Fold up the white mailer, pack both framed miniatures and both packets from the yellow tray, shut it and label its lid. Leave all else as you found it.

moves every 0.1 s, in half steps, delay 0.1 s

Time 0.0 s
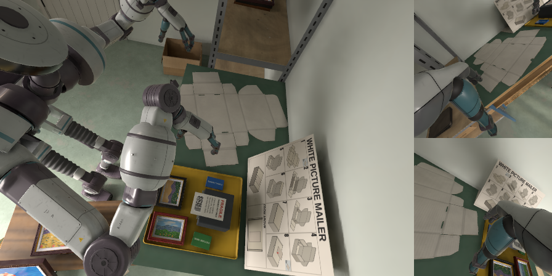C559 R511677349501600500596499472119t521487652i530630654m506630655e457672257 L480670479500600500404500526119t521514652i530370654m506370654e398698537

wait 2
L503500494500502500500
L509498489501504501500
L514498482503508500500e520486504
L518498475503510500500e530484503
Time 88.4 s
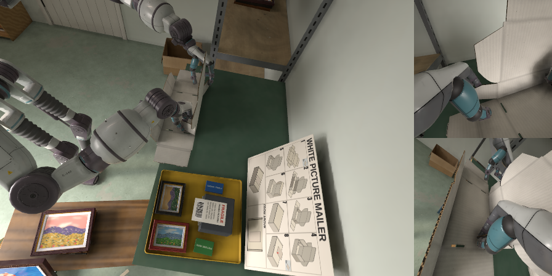C559 R499705384520596481553506585000t521540653i526557651m508557579e395673298 L516699449507587451403517517033t521479653i521405655m509446593e400655553

L473506512491506502500e478480526
L471508507491510502500i500501499
L471506504491514502500
L480506502493512504500
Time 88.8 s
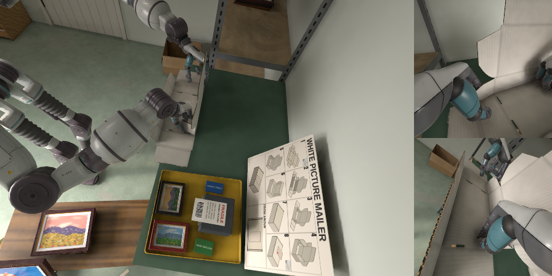C559 R499705384520596481553506585000t521540653i526557651m508557579e395673298 L509699451504584446404517520033t521479653i521405654m509446593e395652558

Li500501500
L504506499
hold
hold
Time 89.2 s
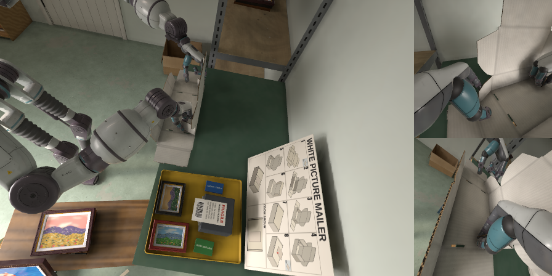C559 R499705384520596481553506585000t521540653i526557651m508557579e395673298 L507699451501583444404517524033t521479653i521406654m509446593e393651560

hold
Li500500501
L506504497
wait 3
L486506494500512500500
L468506486499520499500
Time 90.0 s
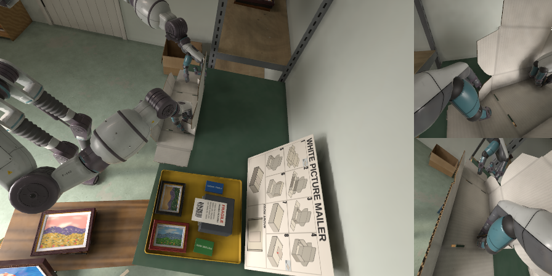C559 R499705384520596481553506585000t521540653i526557651m508557579e395673298 L507699451500583444404517524033t521479653i521405655m509446593e394651560

L465506470499516496500i500500499
L471508456498506491500
L480512448495498488500
L488512451495492486500
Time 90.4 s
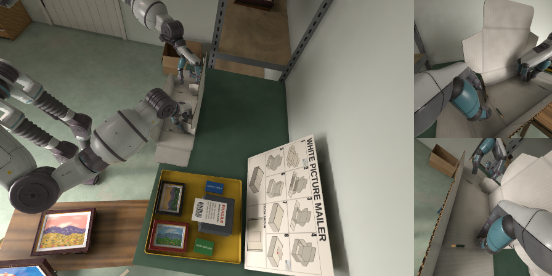C559 R499705384520596481553506585000t521540653i526557651m508557579e395673298 L499700445500582443408522532033t521479653i521404654m509446593e392651560

L494510464496494490500
Le500510494
L506506492
hold
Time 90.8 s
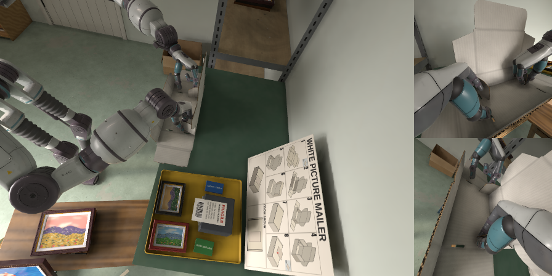C559 R499705384520596481553506585000t521540653i526557651m508557579e395673298 L498701439507581442408528528033t521479653i521405654m509446593e390656559

Li500500501
hold
L505506490499498499500
L507510466495494488500
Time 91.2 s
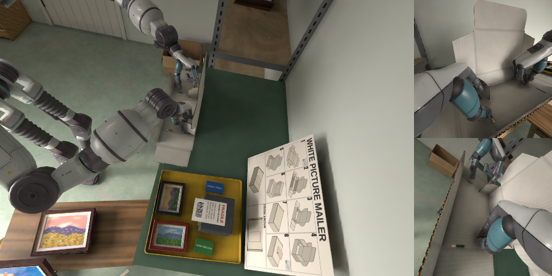C559 R499705384520596481553506585000t521539653i526557651m508557579e395673298 L498701439507581441408528528033t521479653i521406655m509446593e390655559

L508512444495490480500i500499500
L518512437495488480500
L526510446495490483500
L533508462496492490500
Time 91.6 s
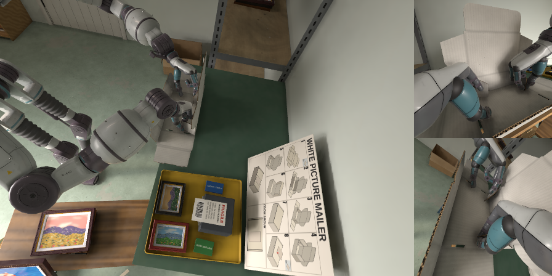C559 R499705384520596481553506585000t521540653i526557651m508557579e395673298 L500702429520577439411540521033t521479653i521406655m509446593e387669552

L525504480500496497500i500498500
L508502503501500504500
L490502528502502509500
L481500553504506516500i500496500
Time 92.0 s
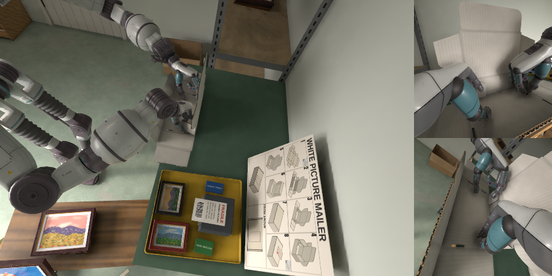C559 R499705384520596481553506585000t521540653i526557651m508557579e395673298 L503702427522577439411541520033t521479653i522406655m509446593e388675546

L480500570505508520500
L493496585506510524500i500499499
L502496593506510524500i500501500
L508490604505512517500
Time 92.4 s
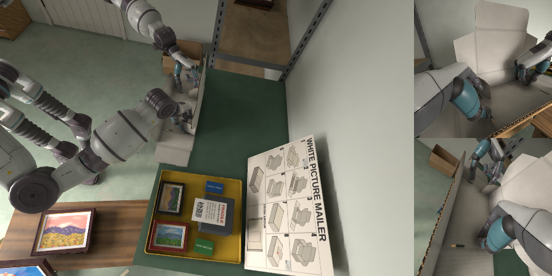C559 R499705384520596481553506585000t521540653i526557651m508557579e395673298 L498701441508581441407528526034t521479653i522404654m509446593e388659558

L497492603502512509500i500501500
L467492585500514503500
L440498555497512497500
L426506517496510493500
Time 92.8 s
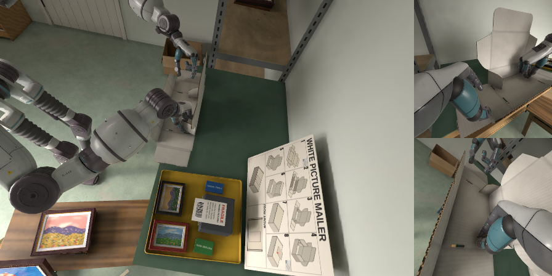C559 R499705384520596481553506585000t521539653i526557651m508557579e395673298 L493698460500582442409524534033t521479653i522405654m509446593e384642569

L433516480498508491500
L463526445496506493500e500510497
L493528430496502496500e521532481
L506522451
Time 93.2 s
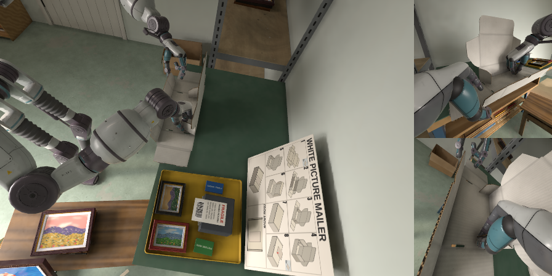C559 R499705384520596481553506585000t521540653i526557651m508557579e395673298 L482701455502580440412530537033t521479653i522405654m509446593e377638573

hold
L504504499500500500500
L503502500
L513500499
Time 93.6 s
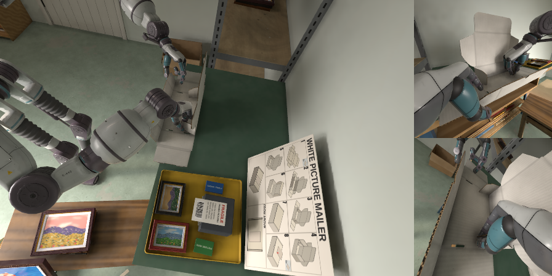C559 R499705384520596481553506585000t521539653i526557651m508557579e395673298 L482703451503580440412531537033t521479653i522405654m509446593e380642571

L537492502
L555484498501496501500
L560480486501488504500
L555480468503480506500
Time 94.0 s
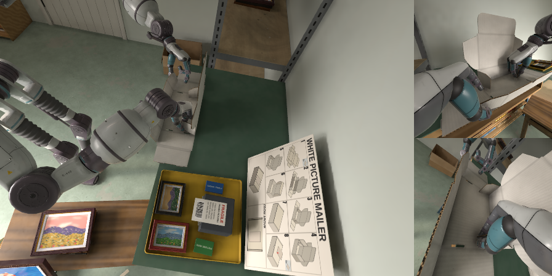C559 R499705384520596481553506585000t521539653i526557651m508557579e395673298 L489700451504580440412531535034t522480653i522405654m509446593e382643569

L545486451502476509500
L532492441504474510500
L514502433504476510500t501498500
L503506429502480509500t501497500
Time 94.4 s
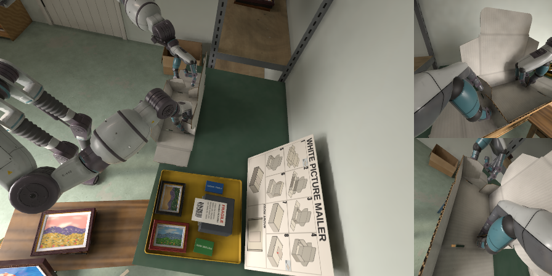C559 R499705384520596481553506585000t521539653i526557651m508557579e395673298 L496697441508581442405524521035t520480653i522405654m509446593e388653562

L493508428502482509500
L494506443501486507500t502498500
L499506484
L510506532503500500500
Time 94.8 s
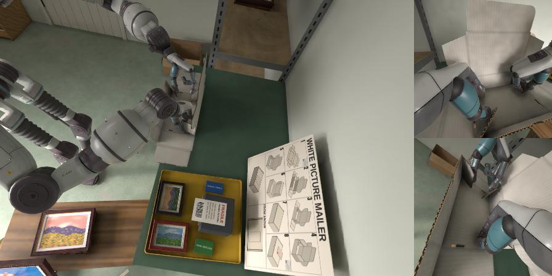C559 R499705384520596481553506585000t521540653i526557651m508557579e395673298 L495697429510582444402519511031t521477653i522405654m509446593e391666552

L517502566500504497500t501501500
L519500572499506496500t500502500
L515502546
hold
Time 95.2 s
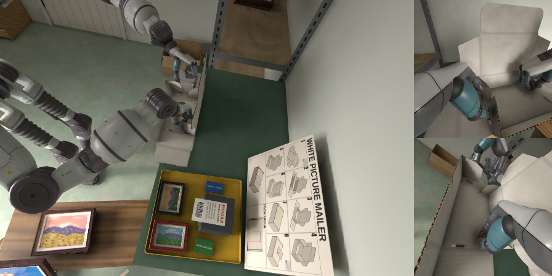C559 R499705384520596481553506585000t521539653i526557651m508557579e395673298 L497696441510582444403521513032t522478653i522405654m509446593e387660558

hold
hold
Lt499501500
L506504503501500499500
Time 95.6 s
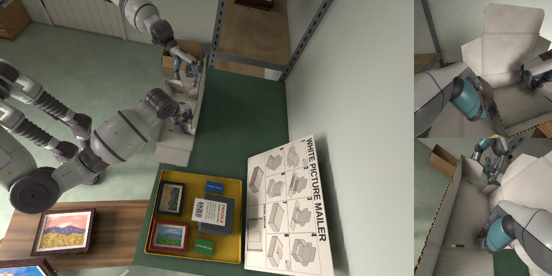C559 R499705384520596481553506585000t521540653i526557651m508557579e395673298 L497696442510582443403521513033t522478653i522405654m509446593e387659559

L505494520506498486500
L505482538511496474500
L506472536516492467500
L509468519517490465500
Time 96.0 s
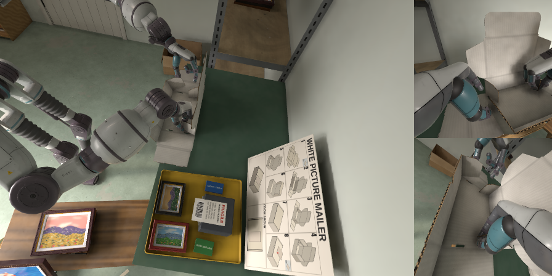C559 R499705384520596481553506585000t521539653i526557651m508557579e395673298 L498692448524583450407535513033t521479653i522405654m509446593e381659562

L511466500517490465500e475542485
L514464495516490467500e480548478
L520466490516488467500e486556467
L527470488513490469500e493558460
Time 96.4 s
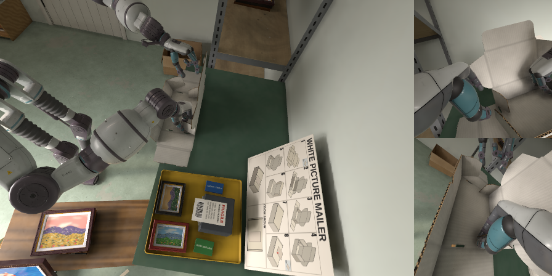C559 R499705384520596481553506585000t521540653i526557651m508557579e395673298 L500685449544580460416553512033t521479653i522405654m509446593e378665559

L542484489508492479500e510542464
L551500488e525524469
L557508488e535514470
L557506488
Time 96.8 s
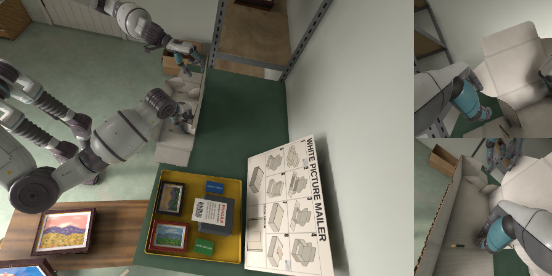C559 R499705384520596481553506585000t521539653i526557651m508557579e395673298 L508681447555576466422562511033t521479653i522406654m509446593e380673553

L556508490
L550510489
L529508496i499497501
L500506500i498496501
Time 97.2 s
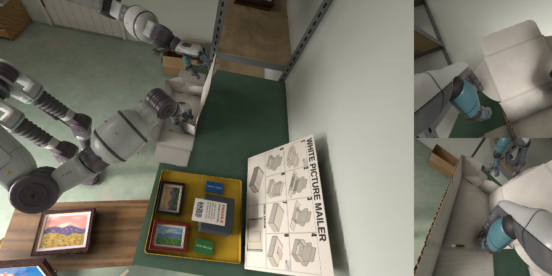C559 R499705384520596481553506585000t521540653i526557651m508557579e395673298 L518682445555576466422562511032t521479653i522408654m509446593e387674548

L467504508500500503500i499495501
L444504516500500506500
L434508523502504509500e457464553
L435516527502508511500i500500499e460444563
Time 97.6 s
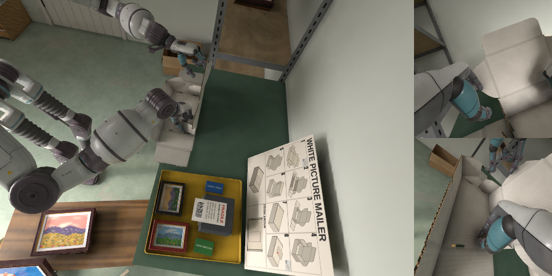C559 R499705384520596481553506585000t521540653i526557651m508557579e395673298 L509682447554577466421560511034t521479653i521404655m509446593e382674551

L450526535501516518500i500501500
L464540538502524526500i500502500
L477544543502530528500
L483544543502530528500
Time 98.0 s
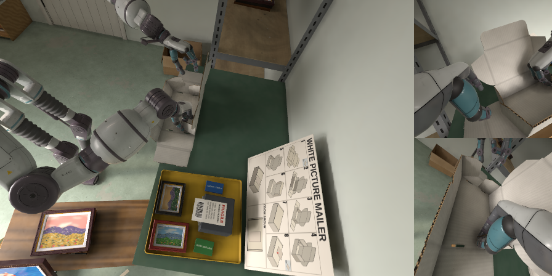C559 R499705384520596481553506585000t521540653i526557651m508557579e395673298 L498687454540583462416550522034t521479653i521405655m509446593e377659564

L492528532499518520500t500499500
hold
hold
hold
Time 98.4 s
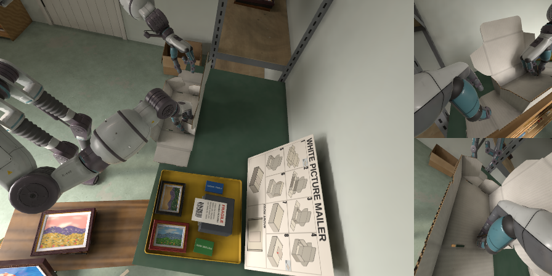C559 R499705384520596481553506585000t521540653i526557651m508557579e395673298 L495692459526587458414541531033t521479653i521405655m509446593e379642571

L495508518503500492500e481488512
L486514538508500482500e459486521
L478516547511498476500
R499544496 L480514543509498478500
